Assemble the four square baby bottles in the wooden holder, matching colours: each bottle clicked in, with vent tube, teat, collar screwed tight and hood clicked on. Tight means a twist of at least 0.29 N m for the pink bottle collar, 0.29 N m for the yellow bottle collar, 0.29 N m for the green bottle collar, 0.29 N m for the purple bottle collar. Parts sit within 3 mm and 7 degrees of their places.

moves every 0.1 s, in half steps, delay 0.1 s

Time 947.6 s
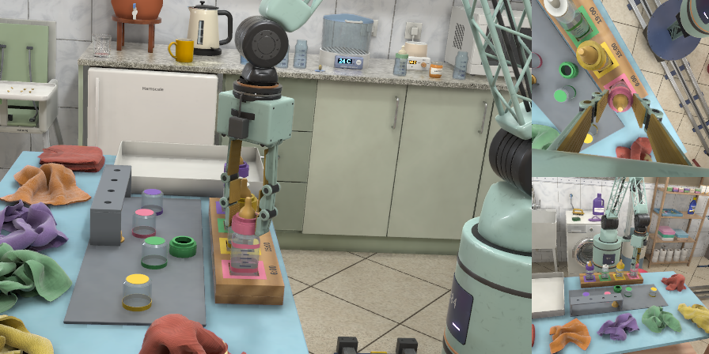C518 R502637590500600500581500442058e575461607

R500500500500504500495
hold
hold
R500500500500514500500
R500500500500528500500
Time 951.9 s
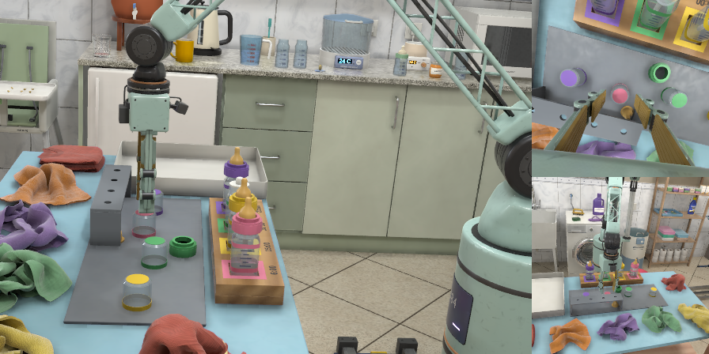C518 R444650647500600500522500403073e534489637

R500514500
R500528500
R500546500
R500552500500502500500
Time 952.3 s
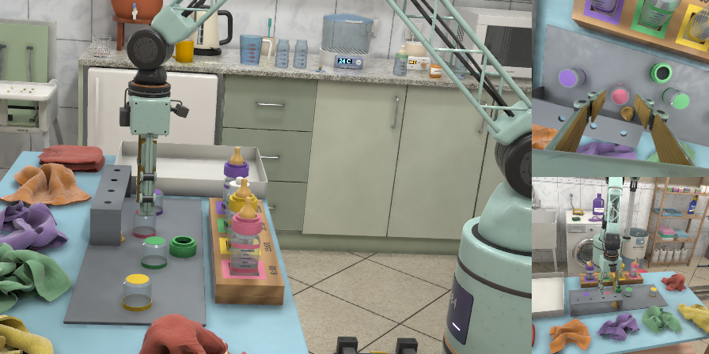C518 R444653647500600500523500403072e532490637

R498542500
R500528500
R500512500
hold
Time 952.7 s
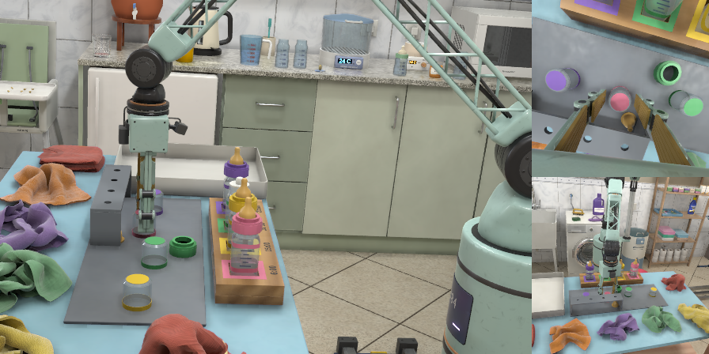C518 R444662647500600500522500402073e528495637

hold
R500498500500500500478
R500500500
hold
hold
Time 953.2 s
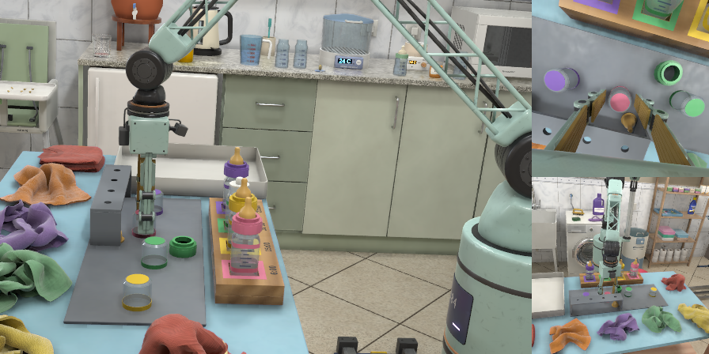C518 R444663647500600500522500402072e528495637

hold
hold
hold
R500500500500500500497
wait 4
R500488500
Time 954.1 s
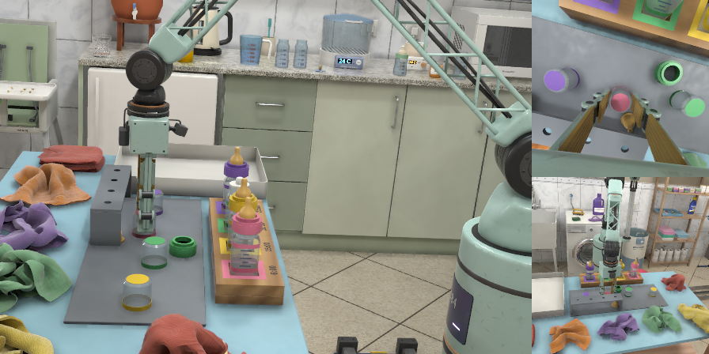C518 R444663647500600500522500402052e528495637

R503472497
R514450488500496500500
R525436475500494500500
R540428462500492500500
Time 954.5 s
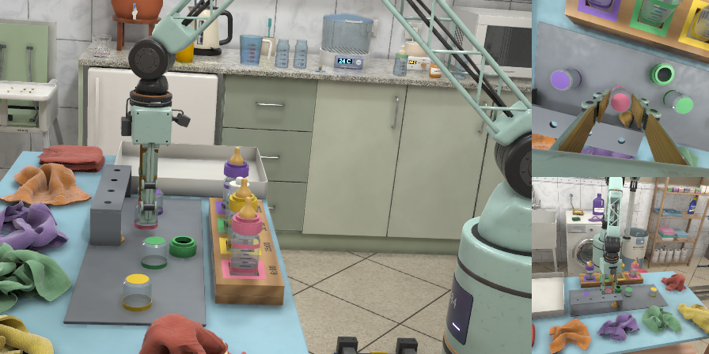C518 R446655645499600500523500403052e531491637

R548426451500488498500
R553430446500488498500
R556434443499488496500
R560438442499486496500
